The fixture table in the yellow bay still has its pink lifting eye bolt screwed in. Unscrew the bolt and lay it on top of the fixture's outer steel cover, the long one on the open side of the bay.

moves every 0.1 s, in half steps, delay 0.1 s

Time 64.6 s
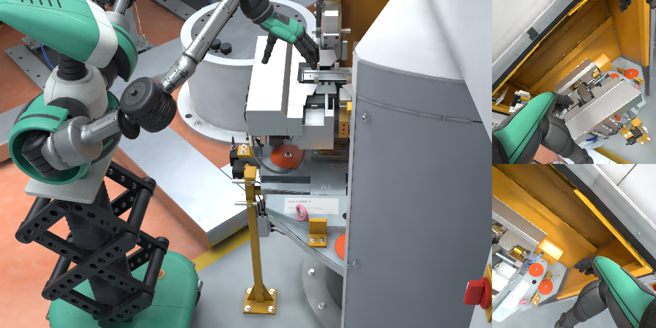C541 R512706581500600500599500486096t515488623i521606624m504606625r487607622l472604602e433698532 L470706675500600500401500514096t515512623i521394624m504394625r487393622l472396602e396713718

hold
R500510500
R502528500500496498500
R506550499501494496500
R508566498503494495500
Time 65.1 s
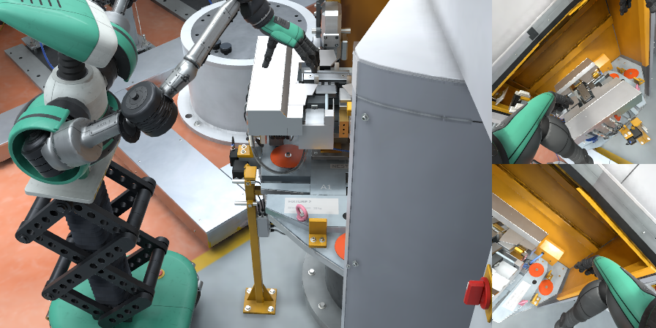C541 R512710581501600500599499488096t515488623i521606624m504606625r487607622l472604602e434699530 L470706675500600500401500514096t515512623i521394624m504394625r487393622l472396602e396713718

R508582500501492496500 L500498498
R509596502501490494500
R509602502503488493500
R510604500503488493500
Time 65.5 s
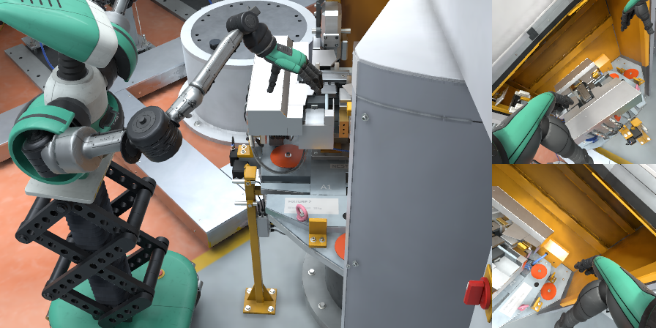C541 R515729581506600501600494494096t515488623i521606624m504606625r487607622l472604602e436709520 L470706675500600500401500514096t515512623i521394624m504394625r487393622l472396602e396713718

R510606500503490493500
R508608500503490493500
R509606502503488493500
R511604502503488493500
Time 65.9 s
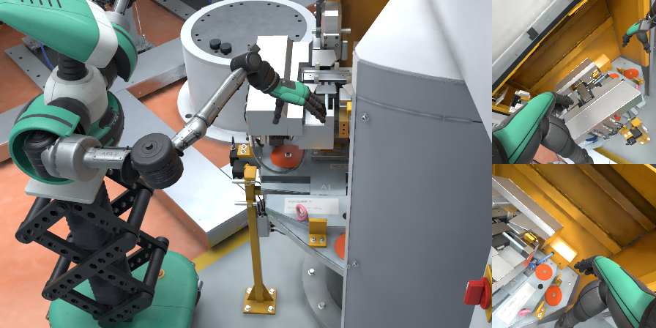C541 R517752581511599503599489503096t515488623i521606624m504606625r487607622l472604602e436721512 L470706675500600500401500514096t515512623i521394624m504394625r487393622l472396602e396713718

R510606500503490493500
R510606500503490493500
R510606500502488491500
R510606500502488491500
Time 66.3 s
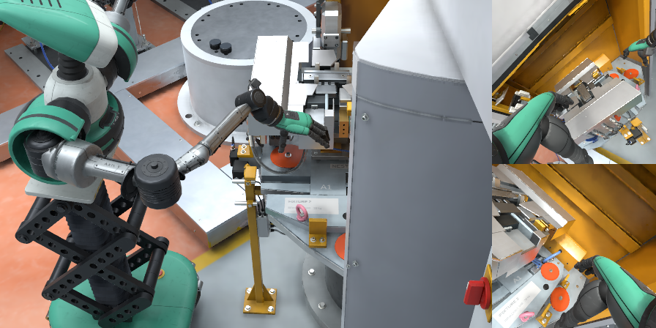C541 R520775582515599506598484511096t515488623i521606624m504606625r487607622l472604602e435733508 L470706675500600500401500514096t515512623i521394624m504394625r487393622l472396602e396713718

R508606500503490493500
R510604500503490493500
R510604500502488491500
R510604500502490491500
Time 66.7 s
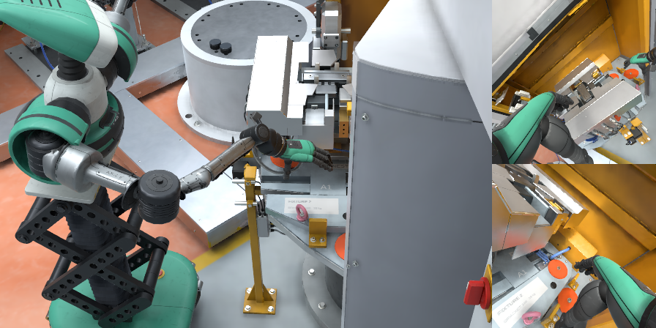C541 R522798582520598509596479519096t515488623i521606624m504606625r487607622l472604602e434744508 L470706675500600500401500514096t515512623i521394624m504394625r487393622l472396602e396713718

R508596500503490493500
R508582500501492494500
R508566500501494494500
R504550501501494496500
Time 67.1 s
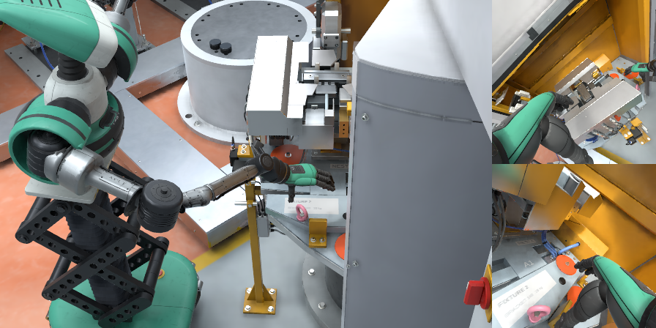C541 R524816582523597511593475525096t515488623i521606624m504606625r487607622l472604602e432754511 L470706675500600500401500514096t515512623i521394624m504394625r487393622l472396602e396713718

R502530500
R501512498
hold
hold
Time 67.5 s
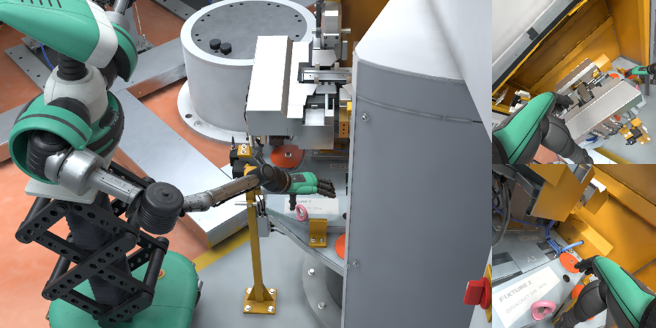C541 R525824582525596512592473527096t515488623i521606624m504606625r487607622l472604602e431758513 L470706675500600500401500514096t515512623i521394624m504394625r487393622l472396602e396713718

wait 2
R512520509500502498500
R523542517497502497500
R520550514
R517546502
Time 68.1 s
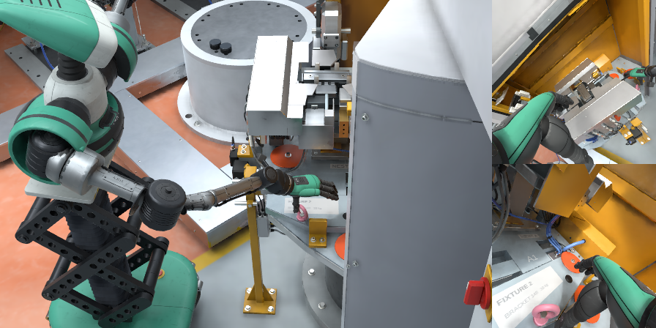C541 R528830585526596511592472527096t515488623i521606624m504606625r487607622l472604602e432760518 L470706675500600500401500514096t515512623i521394624m504394625r487393622l472396602e396713718

R516536496
R516524498
R515512503
R514502509
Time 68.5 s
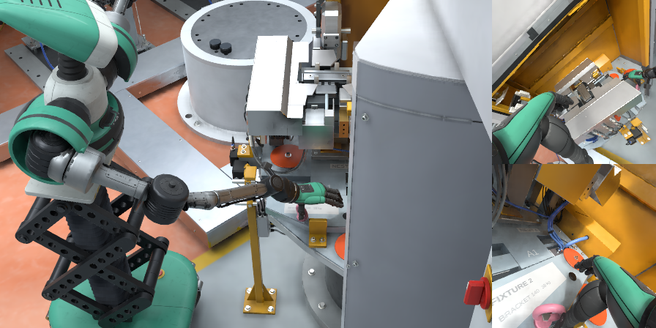C541 R531837584526596511592472527096t515488623i521606624m504606625r487607622l472604602e433763526 L470706675500600500401500514096t515512623i521394624m504394625r487393622l472396602e396713718

R515498511
R515498511
R515498511t502506502
R517498512t503510504
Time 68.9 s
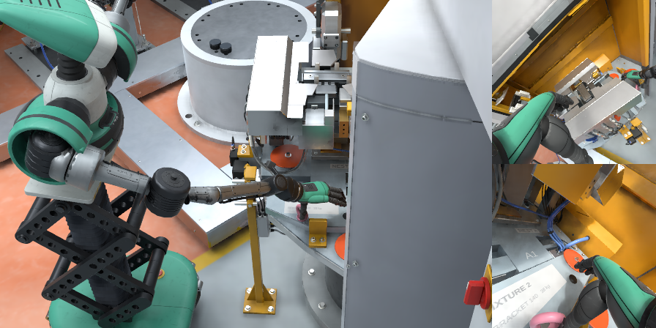C541 R534837586526596511592472527096t512479619i521606624m504606625r487607622l472604602e434763532 L470706674500600500401500514096t515512623i521394624m504394625r487393622l472396602e396713718

R518498514t504514505
R518496516t505516506
R515496513t507520508
Rt508519507
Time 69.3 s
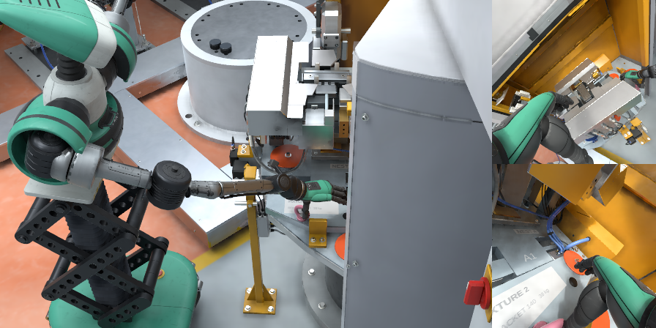C541 R536837588526596511592472528096t512483621i521606624m504606625r487607622l472604602e434762537 L470706674500600500401500514096t515512623i521394624m504394625r487393622l472396602e396713718

Rt506512504
R500498502t504505502
R500498500t503500500
Rt501496499
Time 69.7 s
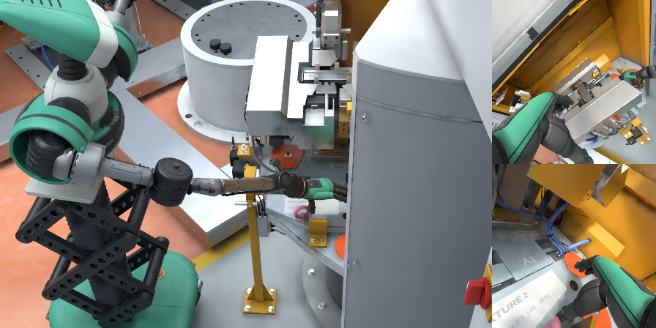C541 R537837589526596511592472527092t518499626i521606624m504606625r487607622l472604602e435762540 L470706675500600500401500514096t515512623i521394624m504394625r487393622l472396602e396713718

Rt500493498 L500500502
Rt500491498
R499498504t500490497
R499494513t500490497
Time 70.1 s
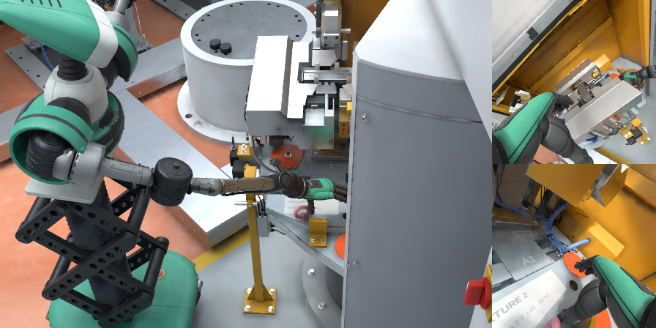C541 R537837589526596511592472527096t516495625i521606624m504606625r487607622l472604602e435762540 L470706675500600500401500514096t515512623i521394624m504394625r487393622l472396602e396713718

R491494525t501491497
R482496535t501492498
R466500531
R449500510t503494498
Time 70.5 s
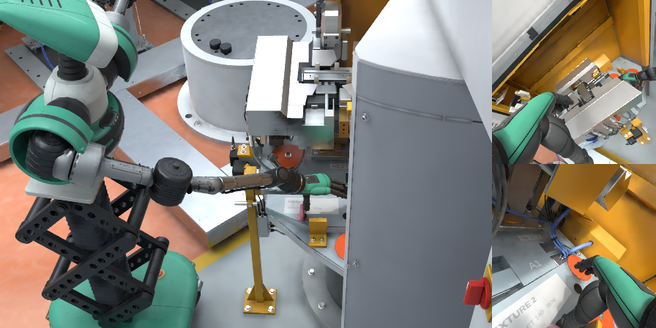C541 R535836594526596511592472527096t514489623i521606624m504606625r487607622l472604602e434762540 L470706675500600500401500514096t515512623i521394624m504394625r487393622l472396602e396713718

R452498478
R472498451 L497498497
R504500448t500497499
R536500459t498499500
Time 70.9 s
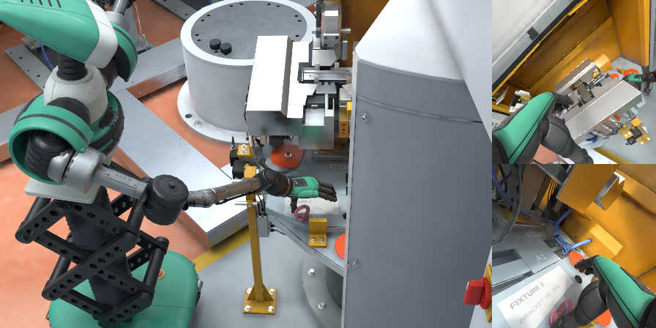C541 R527836589526596511592472527096t520484621i521606624m504606625r487607622l472604602e432764526 L470706675500600500401500514096t515512623i521394624m504394625r487393622l472396602e396713718

R550498486t498502500
R549498517t497505501
R528496543t497507502e504504579
R498494554t499507503e495514542 L500500500
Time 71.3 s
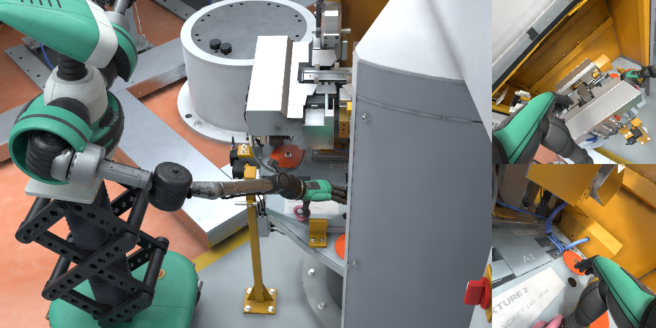C541 R536836588526596511592472527096t516483621i521606624m504606625r487607622l472604602e435761535 L470706675500600500401500514096t515512623i521394624m504394625r487393622l472396602e396713718

R469500542t500507502
R449500518t503505501
R449500485t503501500
R467500454t502497499
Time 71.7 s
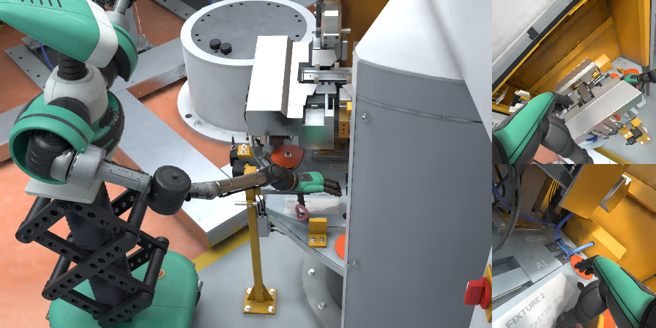C541 R529835594526596511592472527095t516496624i521606624m504606625r487607622l472604602e434764534 L470706675500600500401500514096t515512623i521394624m504394625r487393622l472396602e396713718

R499500445t500496499
R532502453t498496498
R549500480t496498499
R553496514t495502500 L500500502
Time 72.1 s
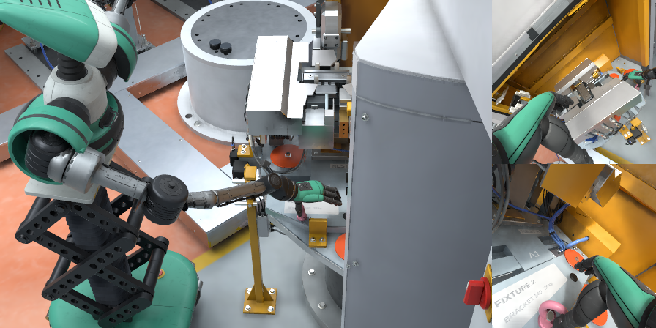C541 R531836585526596511592472527096t519490623i521606624m504606625r487607622l472604602e433764526 L470706674500600500401500514096t515512623i521394624m504394625r487393622l472396602e396713718

R532494542t496504501e506498579
R500492553t498505501e498510544
R469500542t501503501
R449502520t504500500
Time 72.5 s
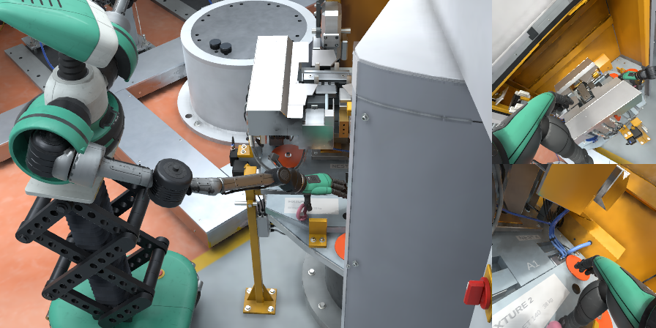C541 R535835593526596511592472527096t511494623i521606624m504606625r487607622l472604602e434763539 L470706675500600500401500514096t515512623i521394624m504394625r487393622l472396602e396713718

R447504486
R465502455t503496499
R495500446t500496499
R528502452
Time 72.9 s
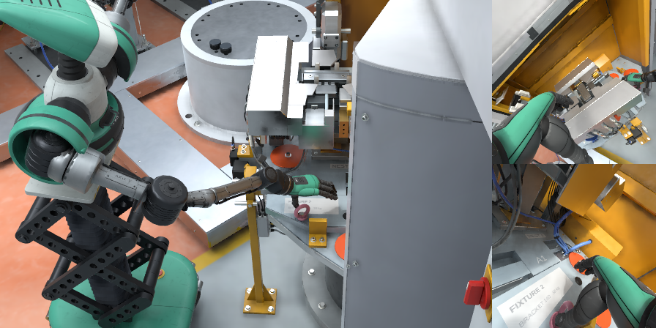C541 R527835590526596511592472527096t519495624i521606624m504606625r487607622l472604602e432765527 L470706675500600500401500514096t515512623i521394624m504394625r487393622l472396602e396713718

R548500476t497499500
R552498510t496502500
R533494537t496503501
R502494553t498504501
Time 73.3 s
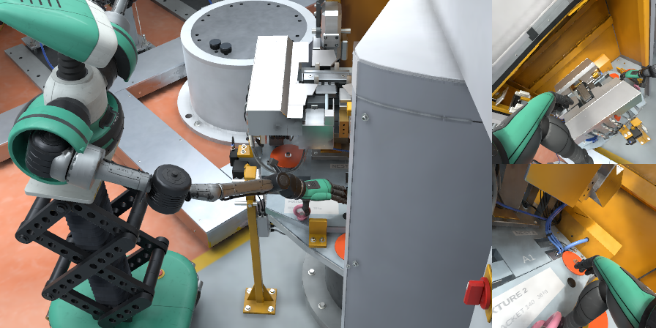C541 R536835588526596511592472527096t515490622i521606624m504606625r487607622l472604602e434762534 L470706675500600500401500514096t515512623i521394624m504394625r487393622l472396602e396713718

R471498544
R448502522t503500500
R448502488 L500498498
R463502457t503496499
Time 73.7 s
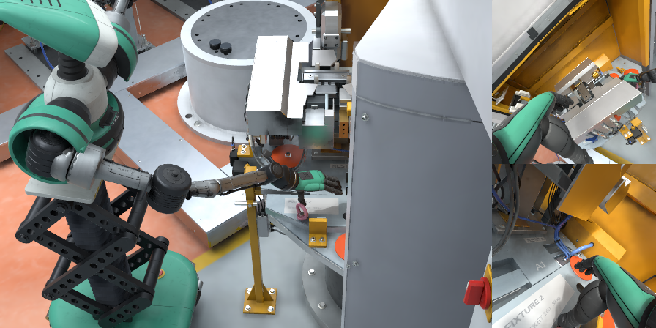C541 R530834595526596511592472527094t515497624i521606624m504606625r487607622l472604602e434763534 L470706675500600500401500514096t515512623i521394624m504394625r487393622l472396602e396713718

R493502444
R525502449
R545500473t496499500 L500500500
R551500507t495502500
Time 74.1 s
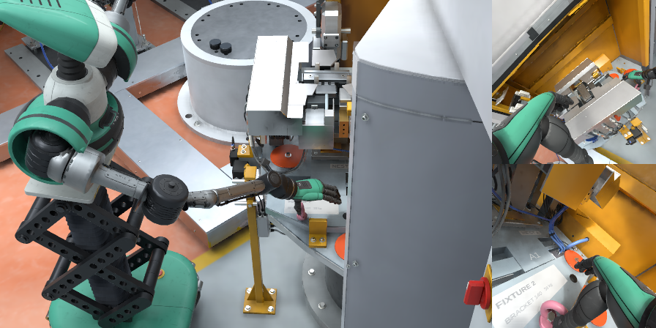C541 R529835586526596511592472527096t520491623i521606624m504606625r487607622l472604602e433763525 L470706675500600500401500514096t515512623i521394624m504394625r487393622l472396602e396713718

R537496535
R506494552t498504501e500510551
R474498547
R450502524t503500500 L498498499
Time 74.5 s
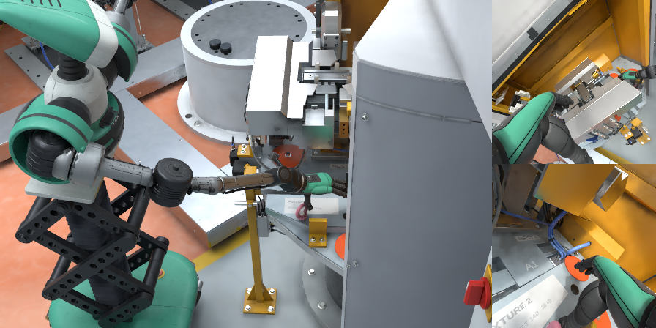C541 R536834593526596511592472527096t511495623i521606624m504606625r487607622l472604602e435762539 L471706675500600500401500514096t515512623i521394624m504394625r487393622l472396602e396713718

R448504490t504497500
R461504458t503496499
R489502445t501496499
R523500447
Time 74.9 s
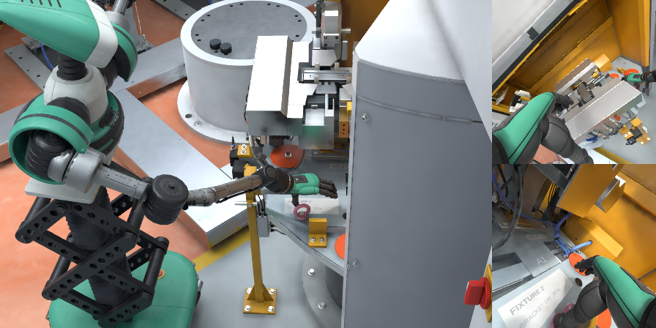C541 R527834592526596511592472527096t518495624i521606624m504606625r487607622l472604602e432765527 L470706675500600500401500514096t515512623i521394624m504394625r487393622l472396602e396713718

R544500469t497499500 L500500500
R552498502t495501500
R538496532t495503501
R510494551t497504501
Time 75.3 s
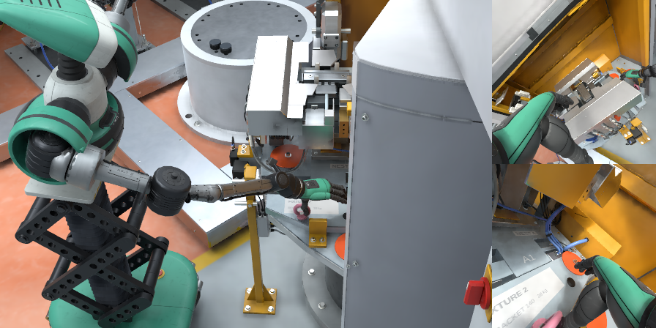C541 R536834587526596511592472527096t515490622i521606624m504606625r487607622l472604602e434762532 L470706675500600500401500514096t515512623i521394624m504394625r487393622l472396602e396713718

R476500547
R451504526t503501500 L498498499
R447502492t504498500
R460502460t504496499
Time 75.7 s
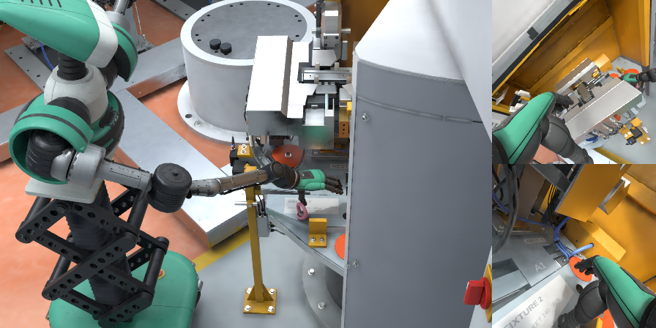C541 R530834595526596511592472528094t514497624i521606624m504606625r487607622l472604602e434762535 L470706675500600500401500514096t515512623i521394624m504394625r487393622l472396602e396713718

R487502445
R520502446
R544502467t496499500
R551500500 L500500502
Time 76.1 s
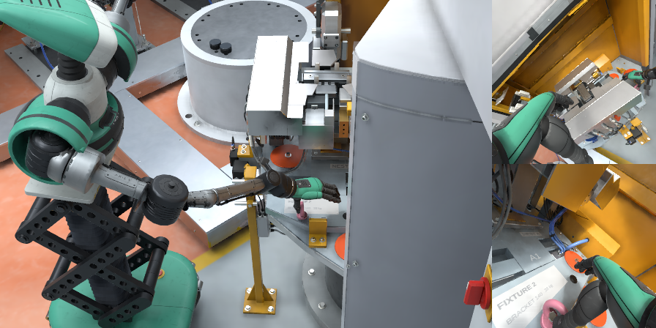C541 R530834586526596511592472527096t520491623i521606624m504606625r487607622l472604602e433763525 L470706675500600500401500514096t515512623i521394624m504394625r487393622l472396602e396713718

R540496530t495503501
R512496551
R480498548
R453500527
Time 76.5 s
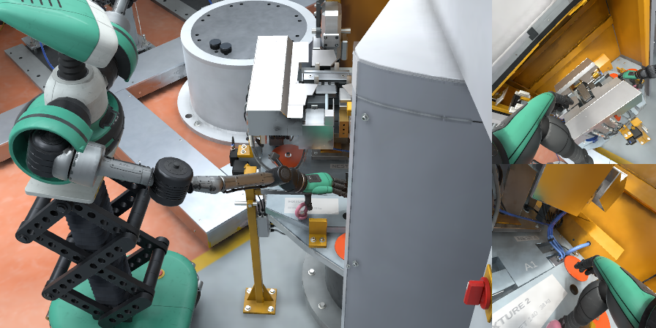C541 R536834593526596511592472527096t512493623i521606624m504606625r487607622l472604602e435760538 L470706675500600500401500514096t515512623i521394624m504394625r487393622l472396602e396713718

R446502496t503498500
R456502463t503497499 L499498496
R483502446t501497499
R518502446t499497499
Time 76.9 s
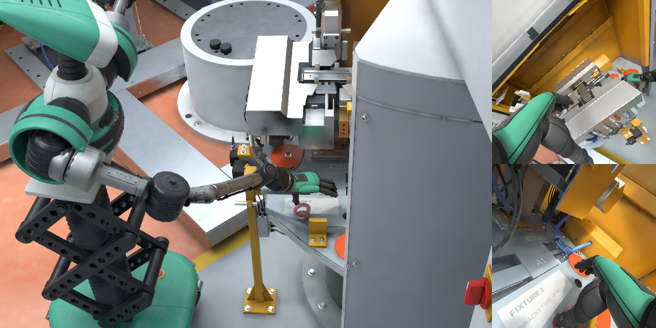C541 R527833591526596511592472527096t518495624i521606624m504606625r487607622l472604602e433762527 L470706675500600500401500514096t515512623i521394624m504394625r487393622l472396602e396713718

R542500468 L500500500
R552500496t496501500
R541496527t496503500
R516494550t497504501
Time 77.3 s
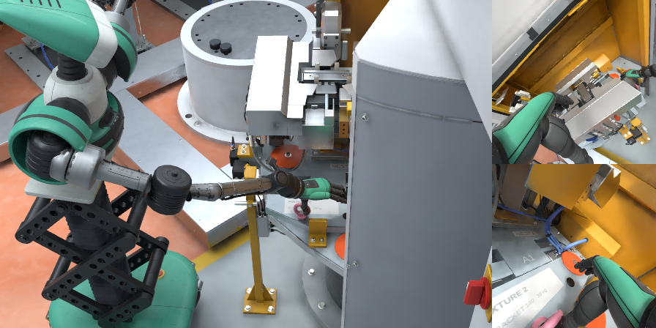C541 R536834587526596511592472527096t516490623i521606624m504606625r487607622l472604602e435760531 L470706675500600500401500514096t515512623i521394624m504394625r487393622l472396602e396713718

R481500550e493518516
R454502531t502501500e487524462
R446502498t504498500
R455502465t504496499
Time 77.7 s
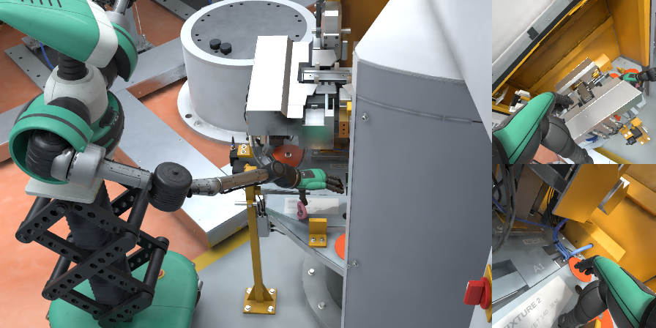C541 R531833595526596511592472528094t514497624i521606624m504606625r487607622l472604602e435762535 L470706675500600500401500514096t515512623i521394624m504394625r487393622l472396602e396713718

R481502447
R516502445
R527500459t496498500
R517498477t495501500
